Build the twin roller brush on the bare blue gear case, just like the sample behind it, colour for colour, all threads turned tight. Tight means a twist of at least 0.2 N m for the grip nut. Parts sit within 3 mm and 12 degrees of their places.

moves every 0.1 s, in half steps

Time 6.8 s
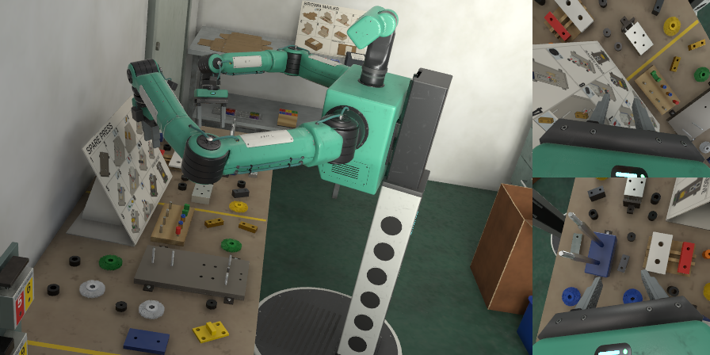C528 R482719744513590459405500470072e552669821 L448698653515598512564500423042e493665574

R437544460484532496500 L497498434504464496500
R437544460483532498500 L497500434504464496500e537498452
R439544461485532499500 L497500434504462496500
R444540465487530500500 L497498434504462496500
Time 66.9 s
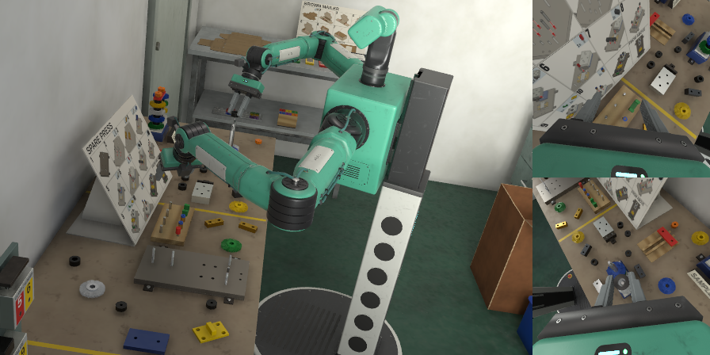C528 R502700737474582449411500546027e576655837 L466710629474582551589499546073e545664534

Re496494498 L461486404e530516488
R502498501 L458488405e521512495
L457492407
L454502408
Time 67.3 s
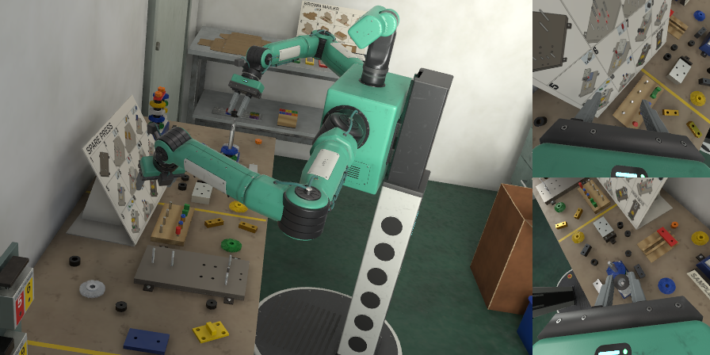C528 R502700737474582449411500546027e576654837 L456708608474582551589499546073e551667532

L451512411
L448522416
L446532420
L444542428
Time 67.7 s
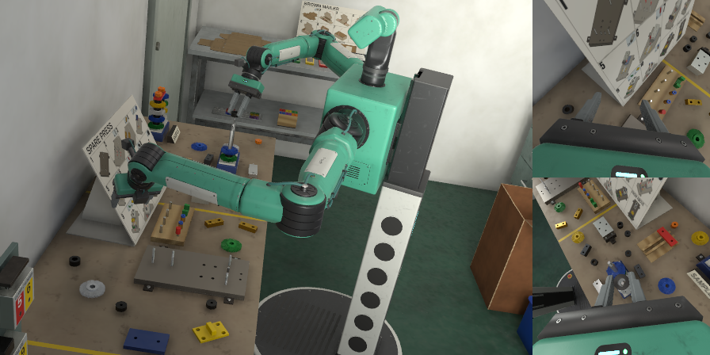C528 R502700737474582449411500546027e576654837 L444713589474582551589499546073e548666533

L444550432
L443552436
L443554436
L444556437
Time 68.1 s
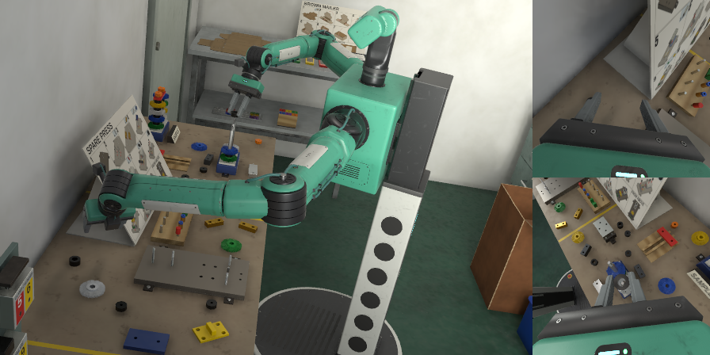C528 R502700737474582449411500546027e576654837 L431725574474582551589499546073e537663537

L447552440
L456542449
Re498504499 L469530464e449496530
L484514483
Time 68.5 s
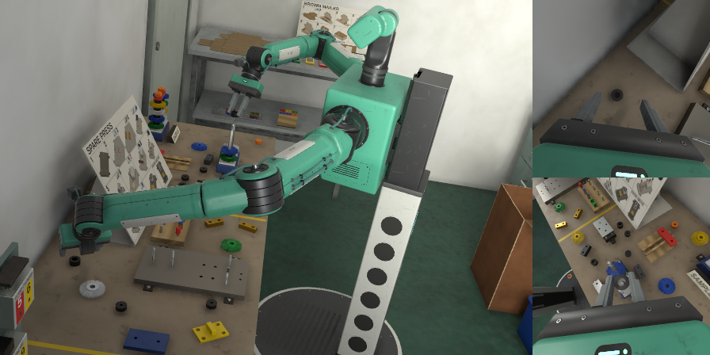C528 R502700737474582449411500546027e576654837 L421735563474582551589499546073e525663543

hold
hold
hold
hold
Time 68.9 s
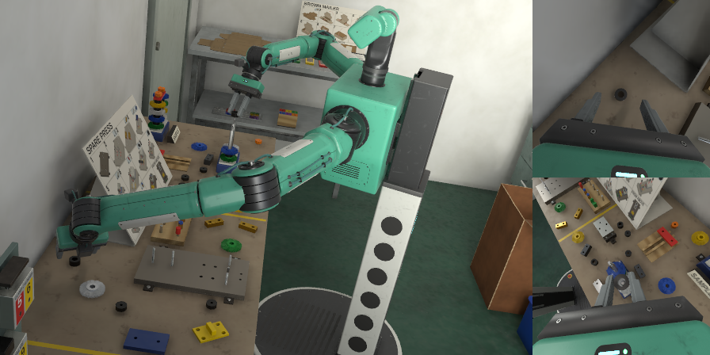C528 R502700737474582449411500546027e576654837 L420736562473582551588500547073e524662544

hold
hold
R503500504 L504496504
hold
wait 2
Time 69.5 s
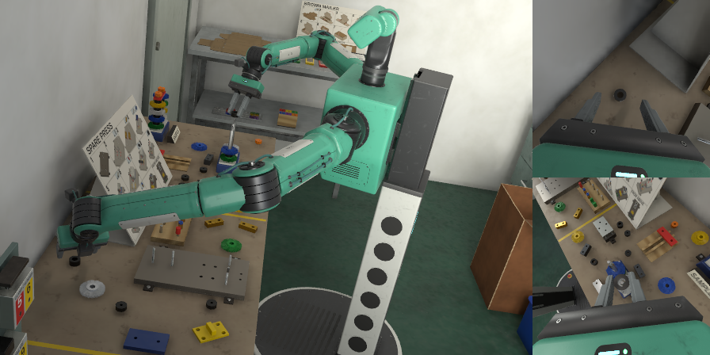C528 R502700737474582449411500546027e576654837 L420736563473582551588500547073e524662544

R504510500 L496518512500500500469
R504522500 L491538522
R502534501 L488542523
R502544501 L490534520
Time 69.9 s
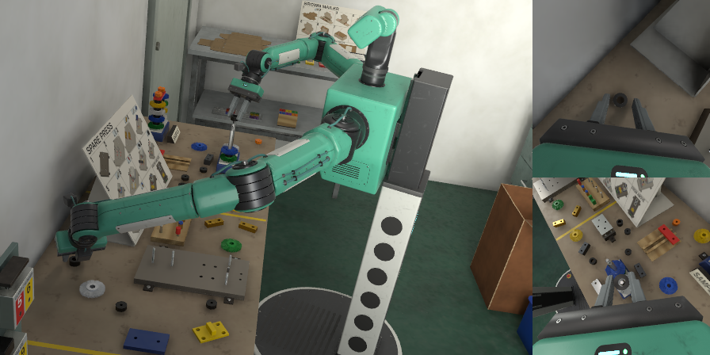C528 R502705737474582449411500546027e576657837 L418742566474582551588499547042e520664546

R504556500 L496518512
R504564500e493526496
R502572501e490528497
R502576501
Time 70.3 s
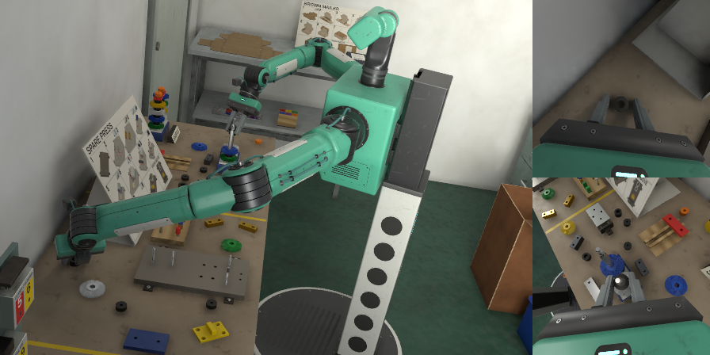C528 R502719737474582449411500546027e575663837 L418745567473582551588500547042e519665547

R502560501
R504540502
R504518502
hold
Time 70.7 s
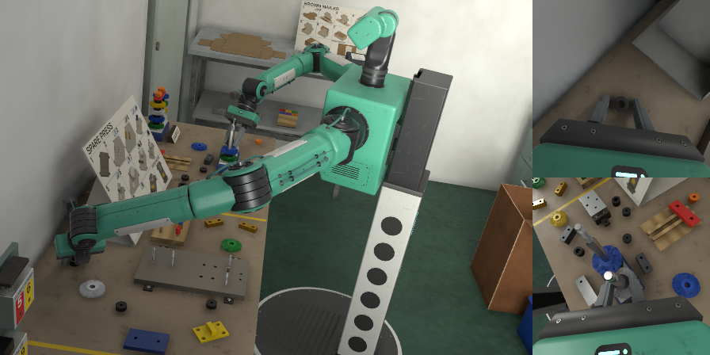C528 R502729737474582449411500546027e575668836 L417745568473582551588500547042e519665547

hold
R502500501500500500540 L502498501500500500460
R502500501500500500540 L502498501500500500460
R502498501500500500536 L502496501500500500460
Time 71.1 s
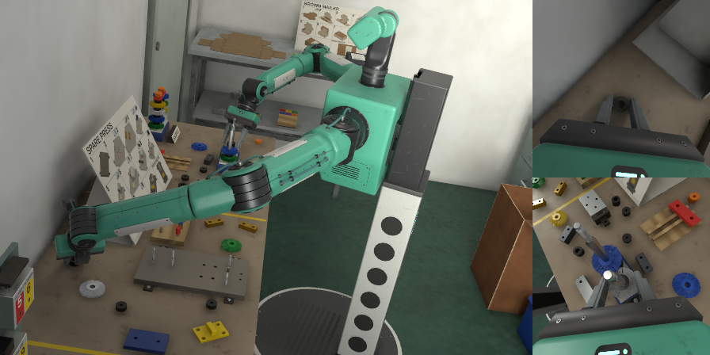C528 R502729737474582449411500546058e575668836 L417745567474582551588499547027e519665547

L504496502
hold
hold
R508492511 L504484502
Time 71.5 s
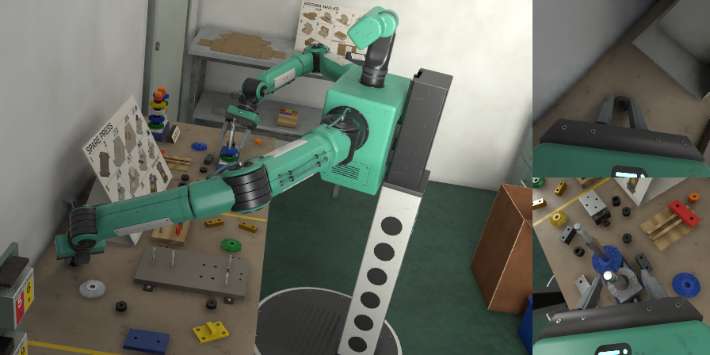C528 R502729737474582449411500546073e575668836 L418745568474582551588499547026e519665547

R520480532 L505460503
R516472553500502500500 L521444515e528482480
R498472566500510500500 L547444532
R463480564500520500500 L566452546
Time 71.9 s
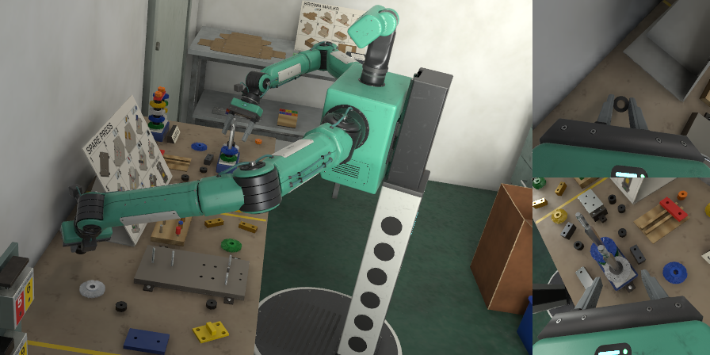C528 R504724747472582450413500549073e584665840 L422736571473582551588500547026e526662542

R425494552500530500500 L578460554
R400502535500536500500 L581462558
R394506521500538500500e437494473 L581462561e572518473
R396504506500538500500e428490466 L581462562e563522480
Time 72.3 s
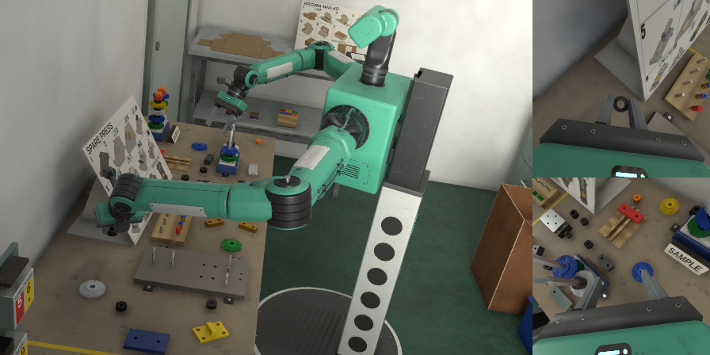C528 R484724756461582458428501569073e577664837 L439727583473582550588500547026e544665534

R400502495502538501500 L580464564
R398502485502538501500 L576464571
R401504480500538500500 L571468578
R400504477500540500500 L563472585
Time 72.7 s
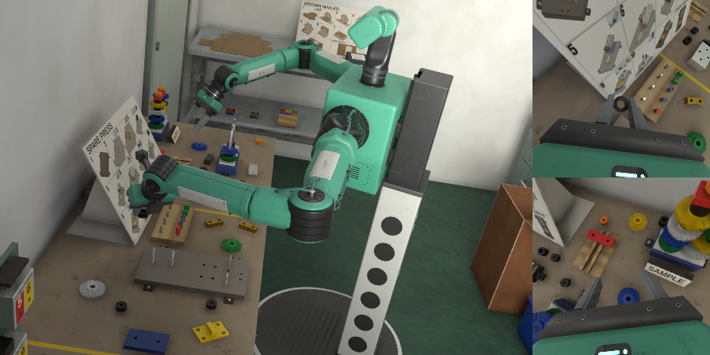C528 R462725754451582471450501587073e560664827 L455720598473582550588500547026e555668531

R400504477501540503500e418500432 L556474590e499504502
R400504477501538503500e419500424 L548478593
R402504478502538501500e424504420 L541480597
R403512479500536500500e426512412 L539482600
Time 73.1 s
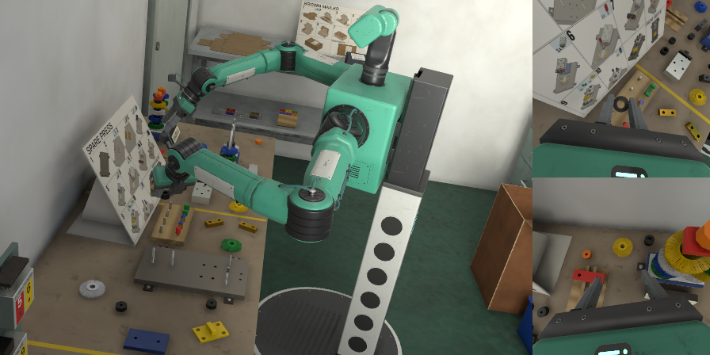C528 R440726749445582487477500597073e543664812 L466716618474582551588500547026e553668532

R405526480501534503500 L537482601
R425536485501526503500 L535482600
R455550491 L535484600
R478538496499504502500 L536480603
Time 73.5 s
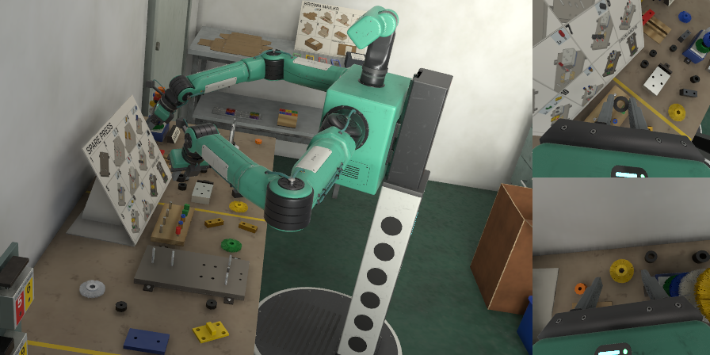C528 R423734746443582497495500600073e532670796 L473712640474582551588499547026e540664535

R494518499 L539482602
L537482601
R504498500502500501500 L535482600e408466555
L535482600e405462565
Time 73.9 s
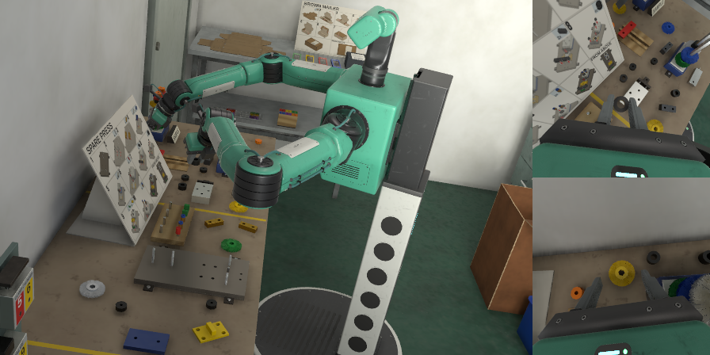C528 R422737746443582497495500600073e532671795 L481709662474582551589499547026e522658545

R502498501 L535482600e405460578
L537484601
L535482600501500503500
L535482600
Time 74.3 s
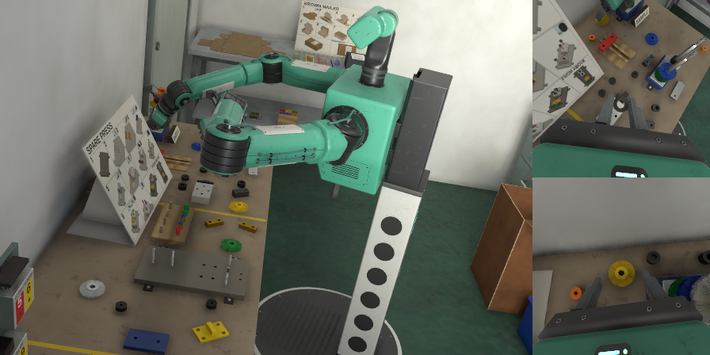C528 R422737746443582498495500600073e531672794 L488706684473582551589500547026e502650564

L537484601e423470614
L537484601e433466616
L537482601e443470619
L538482599e453478622
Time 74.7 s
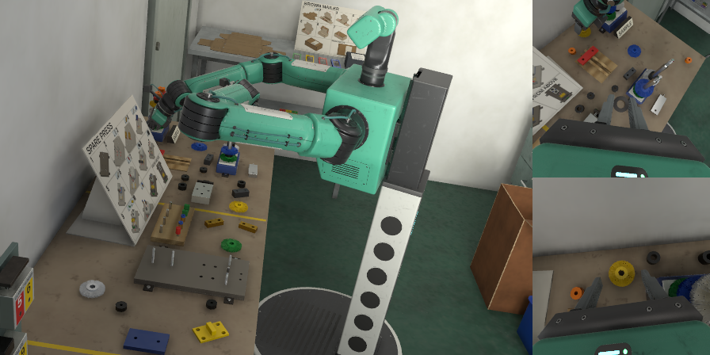C528 R422737746443582498495500600073e531671794 L496703706473582551589500547026e487643590

L536482598e463480620
L532486588e474482606
L526488569
L519492543
